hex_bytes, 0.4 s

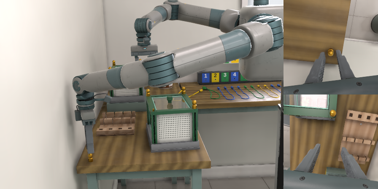R 3 350 1662, 0 100 0, -100 0 1, 60. L -229 531 1250, 0 100 0, 25 0 -97, 31. Base. Camera 586, -1 25 97, 100 5 0

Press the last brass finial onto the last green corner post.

8008008008008008008837F980C819800800800C15800800800
